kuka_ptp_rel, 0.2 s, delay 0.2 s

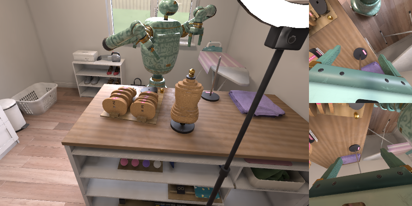R joints -5 79 36 121 153 -106 4, 358 -337 1142, 19 60 -78, -90 42 11, 110. L joints 134 11 -104 92 158 -101 106, 412 0 1186, 0 0 -100, 0 100 0, 110. Torso joints 342. Base. Camera 1213 -1054 1443, -64 55 -53, 62 78 5

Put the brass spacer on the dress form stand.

R: PTP_REL {A1 -5.01, A2 -10.50, A3 7.51, A4 -1.69, A5 -1.82, A6 -3.57, A7 -6.08}
L: PTP_REL {A1 -0.14, A2 0.01, A3 -0.04, A4 0.02, A5 -0.14, A6 0.09, A7 -0.05}
SET_torso({t1 0.8})
